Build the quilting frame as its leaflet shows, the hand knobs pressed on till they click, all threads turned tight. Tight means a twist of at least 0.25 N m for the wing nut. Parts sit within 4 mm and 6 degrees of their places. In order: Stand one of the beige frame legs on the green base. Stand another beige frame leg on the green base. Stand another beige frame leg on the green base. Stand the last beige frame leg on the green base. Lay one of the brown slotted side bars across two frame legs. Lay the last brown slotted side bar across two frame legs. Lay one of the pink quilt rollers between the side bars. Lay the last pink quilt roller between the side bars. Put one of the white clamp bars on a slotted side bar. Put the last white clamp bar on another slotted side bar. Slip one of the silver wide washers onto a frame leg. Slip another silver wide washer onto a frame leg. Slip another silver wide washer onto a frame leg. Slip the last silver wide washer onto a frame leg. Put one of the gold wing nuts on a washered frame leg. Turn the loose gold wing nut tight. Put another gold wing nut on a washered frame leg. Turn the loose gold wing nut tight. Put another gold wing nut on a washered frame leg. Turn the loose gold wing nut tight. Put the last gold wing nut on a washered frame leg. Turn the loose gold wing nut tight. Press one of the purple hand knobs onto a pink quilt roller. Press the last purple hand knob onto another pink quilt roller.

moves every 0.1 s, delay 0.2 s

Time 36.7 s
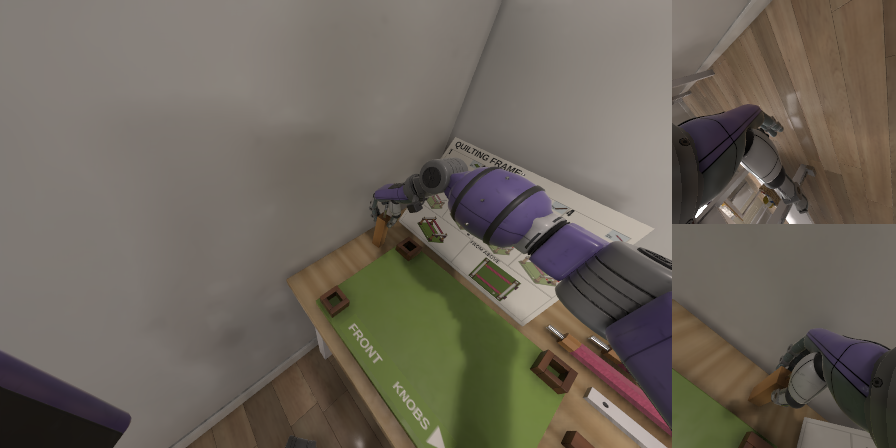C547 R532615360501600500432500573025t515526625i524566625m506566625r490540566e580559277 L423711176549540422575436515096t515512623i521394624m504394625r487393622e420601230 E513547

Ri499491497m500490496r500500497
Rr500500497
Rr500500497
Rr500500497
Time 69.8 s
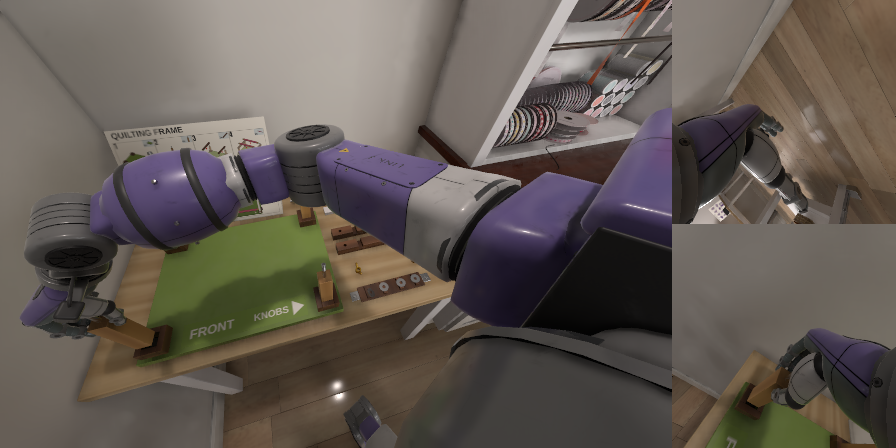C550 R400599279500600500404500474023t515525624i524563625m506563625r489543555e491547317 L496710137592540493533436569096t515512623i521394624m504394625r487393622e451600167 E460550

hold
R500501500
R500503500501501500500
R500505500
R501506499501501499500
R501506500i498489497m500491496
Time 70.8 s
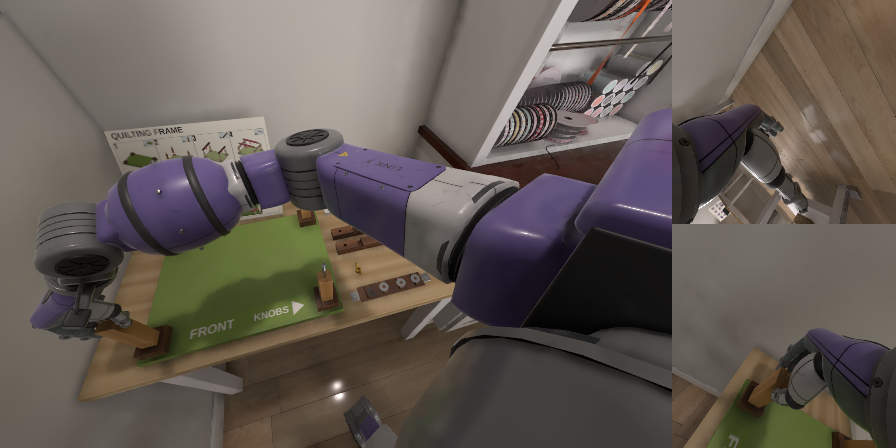C550 R400603279501600501403501475023t515525624i524563626m506563625r489543555e491549316 L496710137592540493533436569096t515512623i521394624m504394625r487393622e451600167 E460550

R500505500
R500506500
R500506500
R500506500
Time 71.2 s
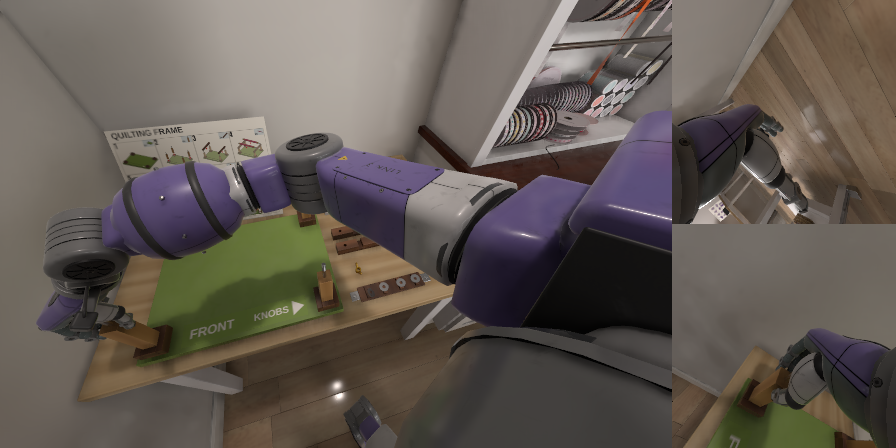C550 R400605279501600501403501475023t515525624i524563626m506563625r489543555e491550316 L496710137592540493533436569096t515512623i521394624m504394625r487393622e451600167 E460550

R500506500
R500506500
R500506500
R500504500
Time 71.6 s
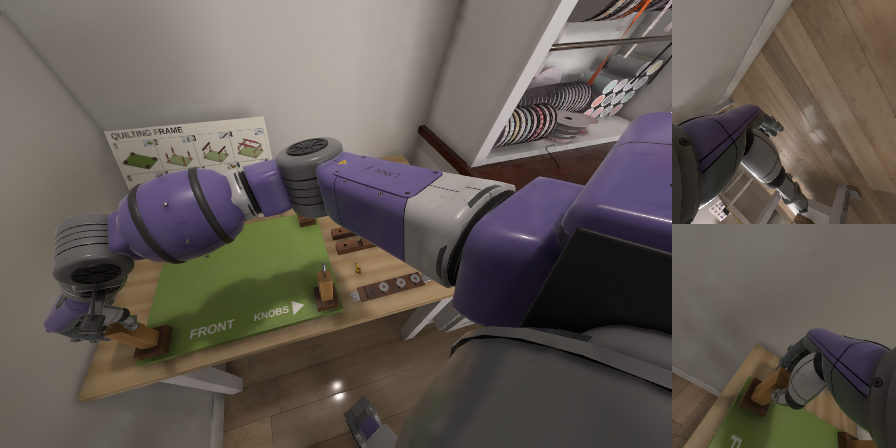C550 R400608279501600501403501475023t515525624i524563626m506563625r489543555e491552315 L496710137592540493533436569096t515512623i521394624m504394625r487393622e451600167 E460550

R501502500
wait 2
R500501500t502514497i498492498m500493498
Rt501505499i499497499m500498499
R500500500t500499500i500501500m500501500
R500497500t500499500m500501500
R500486500t500499500i500502500m500502500e499489504
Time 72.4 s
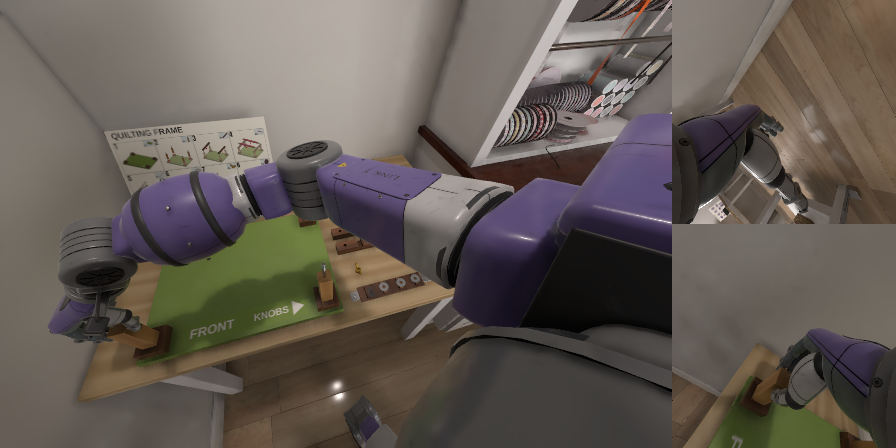C550 R400609279501600501403501475024t515524624i523563626m507564625r489543555e491552315 L496710137592540493533436569096t515512623i521394624m504394625r487393622e451600167 E460550

R500471501t500498500i500502500m500502500
R502456501500501500500t500495500i500507500m500507500r500499502
R505450503500502500500t500490500i500513500m500512500r500499505
R516455510500506500500t500490500i500514500m500513500r501497506
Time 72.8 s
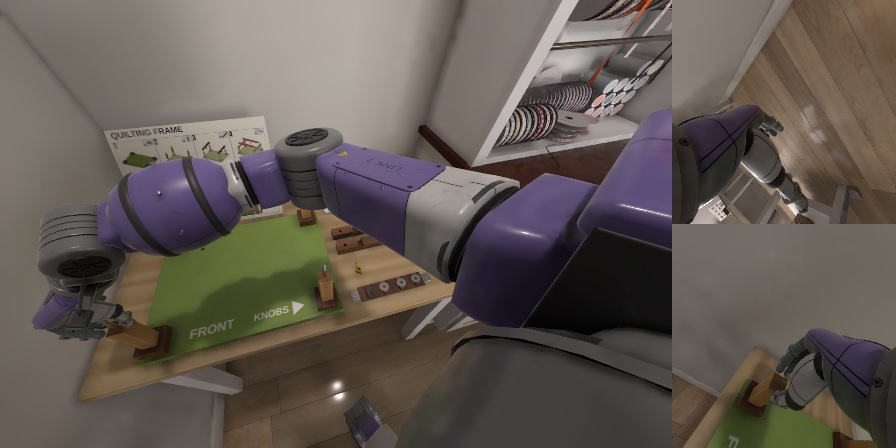C550 R401598279501600501403501476032t515521625i524567626m507568625r489543556e491546317 L496709137592540493533436569096t515512623i521394624m504394625r487393622e450600167 E460550

R529466519500510500500t500495500r501498506
R539486526500513500500r500499505e537490524
R544502529500514500500i500501500r500500504e542498523
R547513530500515499500e546504521
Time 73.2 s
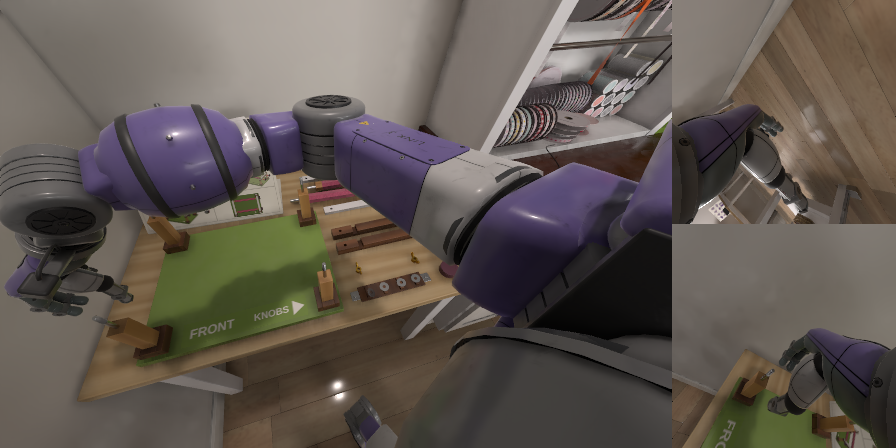C550 R411584285500600501401500488053t515513625i524581626m507580625r490540563e501539325 L496710137592540493533436569096t515512623i521394624m504394625r487393622e451600167 E460550

R546515529499515499500e546508516
R546515529500515499500e548508513
R545515529500515500500e548507510
R545516529500515500500e547506507
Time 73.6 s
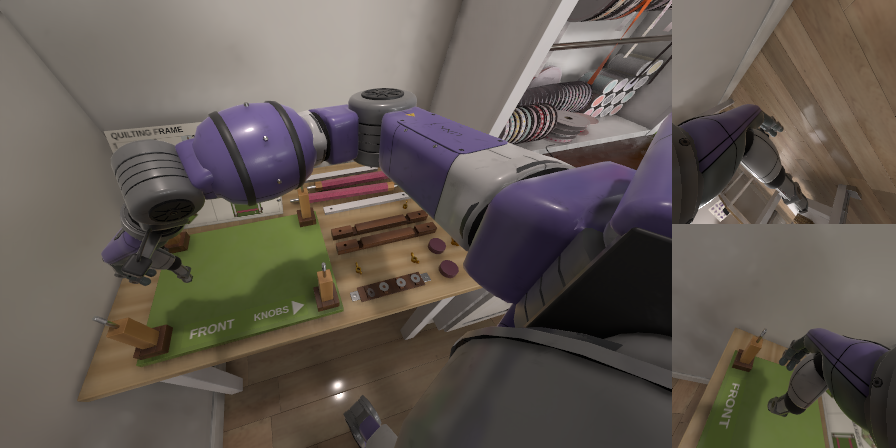C550 R430590298500600501400500510053t515513625i524581626m507581625r490540566e520542332 L496710137592540493533436569096t515512623i521394624m504394625r487393622e451601167 E460550

R546515530500516499500
R545514529500515499500
R545514529500515500500
R546515530500515500500
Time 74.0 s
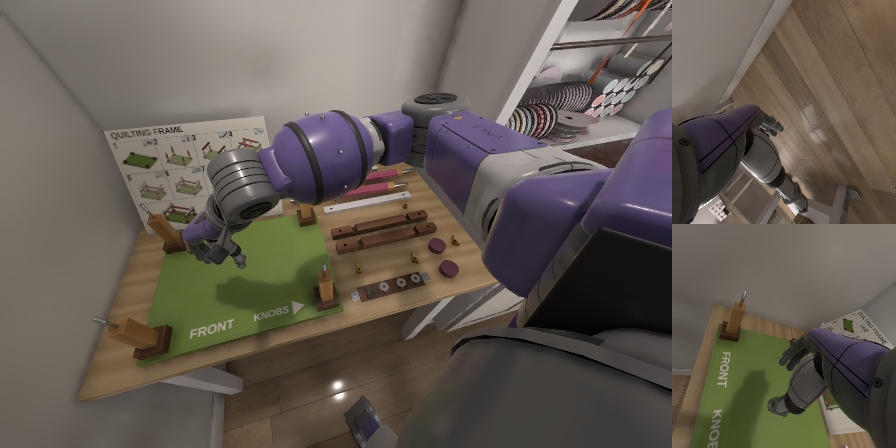C550 R446595308500600501404500528053t515513625i524581626m507581625r490540566e536543334 L496709137592540493533436569096t515512623i521394624m504394625r487393622e450600167 E460550

R546515529500515500500e549496492
R544514528500515499500
R544514529500515499500
R546515530500515500500
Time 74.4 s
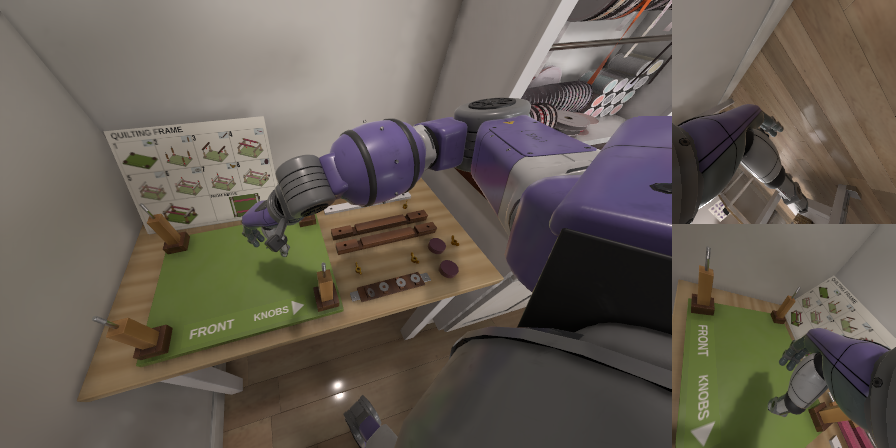C550 R468602322500600501414500551053t515513625i524581626m507581625r490540566e561543331 L496710137592540493533436569096t515512623i521394624m504394625r487393622e451600167 E460550

R546514529500515500500
R545514528500515500500
R545515529500516500500
R545515529500515500500
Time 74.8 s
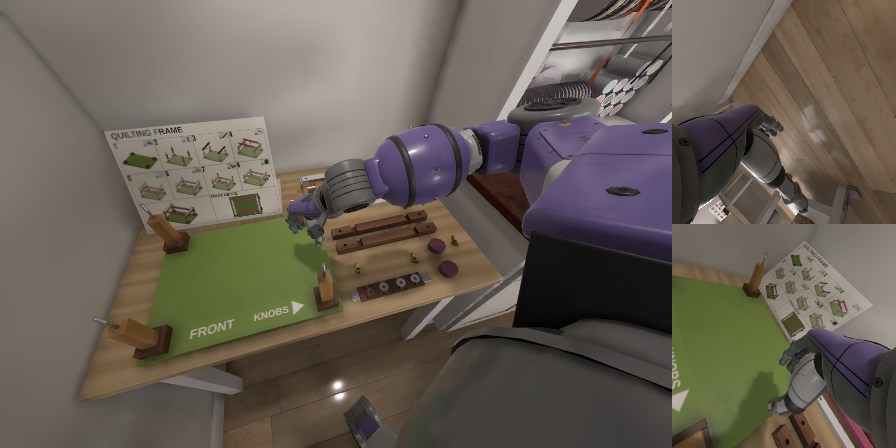C550 R484607332500600500425500566053t515513625i524581626m507581625r490540566e574542326 L496710137592540493533436569096t515512623i521394624m504394625r487393622e451600167 E460550

R545514530500515500500
R546514530500515500500
R545514529500515500500
R546515529500516499500
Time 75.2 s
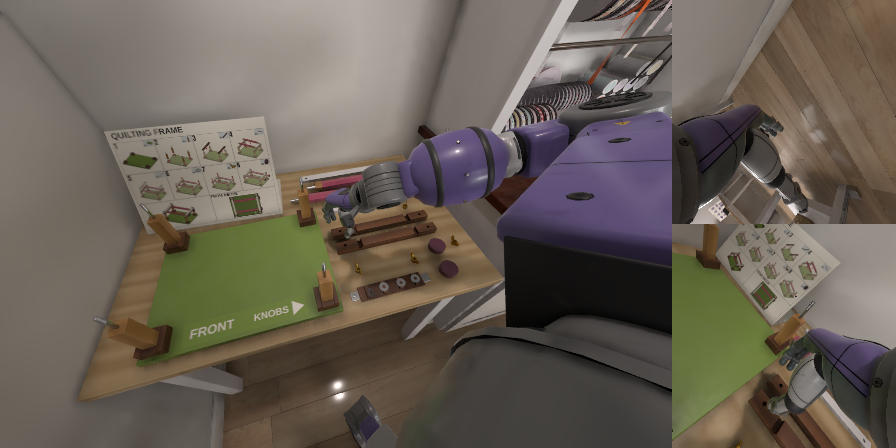C550 R505614346500600500443500582053t515513625i524581626m507581625r490540566e589537317 L496710137592540493533436569096t515512623i521394624m504394625r487393622e451600167 E460550

R546515530500516499500
R544514529500515500500
R543513527500514500500
R533510521501511500500
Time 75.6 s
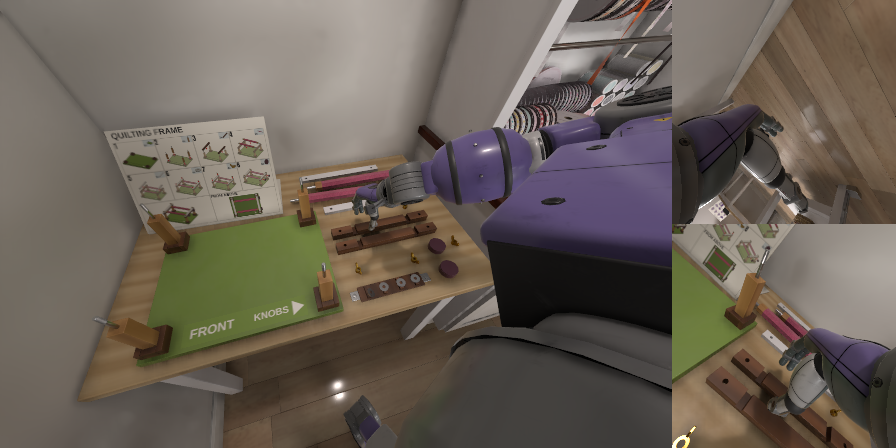C550 R524620358500600499463501593053t515513625i524581626m507581625r490540566e594533312 L496710137592540493533436569096t515512623i521394624m504394625r487393622e451600167 E460550

R525508515501508500500
R513504508500504500500
hold
hold
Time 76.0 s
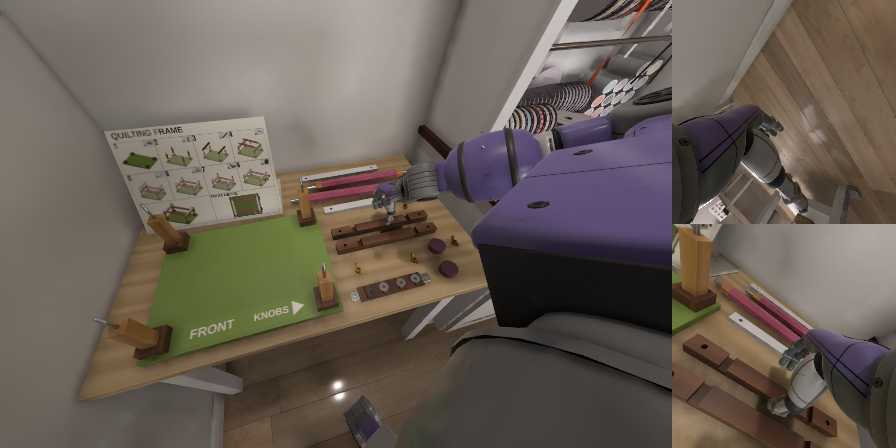C550 R535623365500600500474500597053t515513625i524581626m507581625r490540566e596532311 L496710137592540493533436569096t515512623i521394624m504394625r487393622e451600167 E460550

hold
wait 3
R499509501t500505500i500495500m500495500
R498518502
R498523502t500505500i500495500m500495500
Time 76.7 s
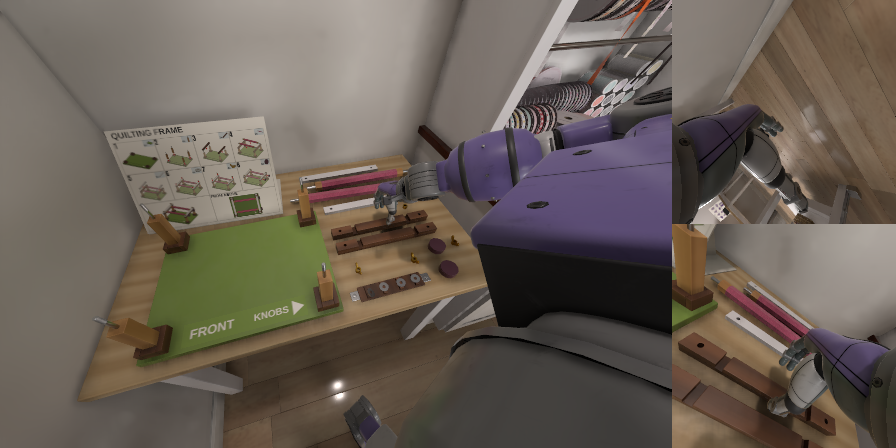C550 R535623365500600500474500597053t515513625i524581626m507580625r490540566e595532311 L496710137592540493533436569096t515512623i521394624m504394625r487393622e451600167 E460550

R499520501501500500500t500505500i500494500m500495500
R500516500i500494500m500495500
R500510500t500504500i500494500m500495500
R500505500t500505500i500493500m500495500
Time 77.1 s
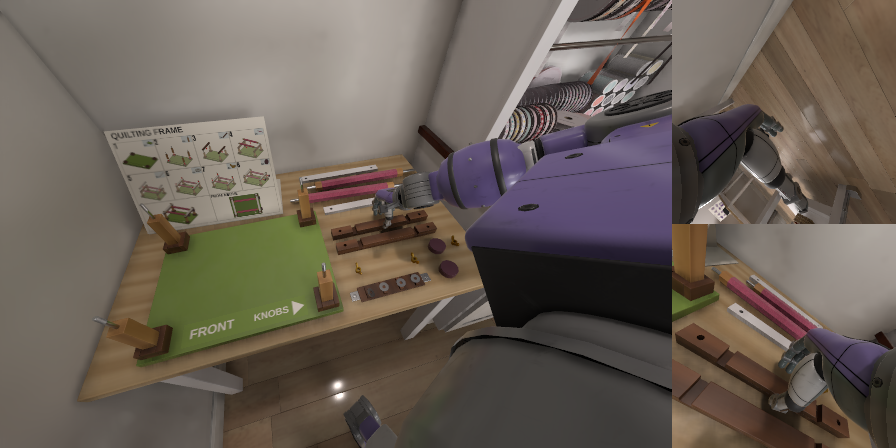C550 R534632365500600500474500597039t515519625i524573626m507573625r490540566e592537313 L496710137592540493533436569096t515512623i521394624m504394625r487393622e451600167 E460550

Rt500505500i500493500m500495500
Rt500505500i500493500m500495500
Rt500505500i500498500m500495500
Rt500501500i500499499m500494500
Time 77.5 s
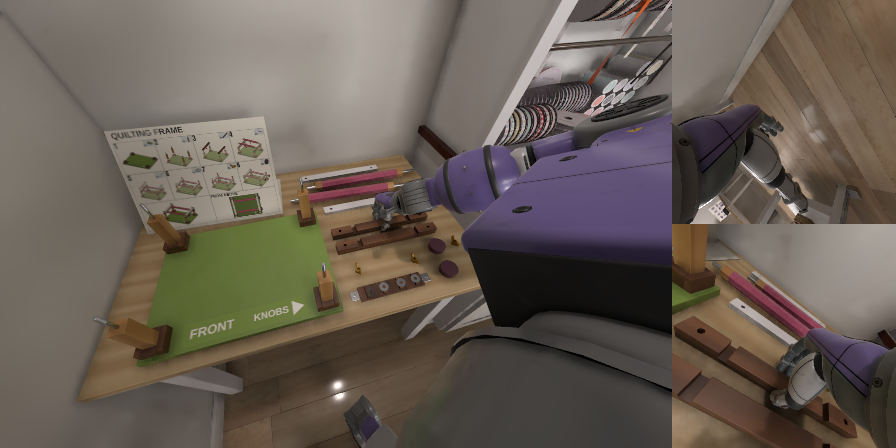C550 R534634365500600500474500597027t515525625i524566626m507567625r490540566e592537314 L496710137592540493533436569096t515512623i521394624m504394625r487393622e451600167 E460550

Rt500507498i499494498m499497499
Rt501517495i499489497m499494497r500501498
Rt502526492i498486496m499490495r500500497
Rt503527491i498486496r500500497
Rr500500497
